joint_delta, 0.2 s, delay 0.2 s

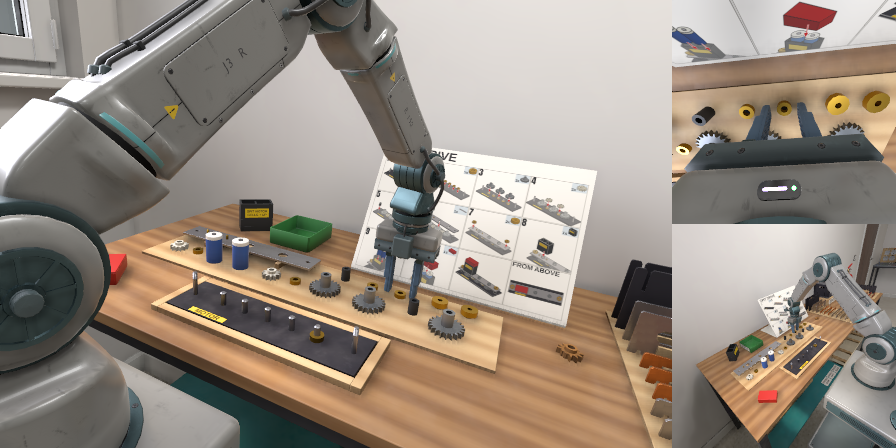R joints 13 45 -5 91 4 44 -19, 605 -158 875, 0 0 -100, 0 -100 0, 38. Torso joints 532. Base. Camera -69 -311 1220, 87 38 -32, 43 -90 9

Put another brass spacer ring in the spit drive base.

R500505501499500495500474 B500500500
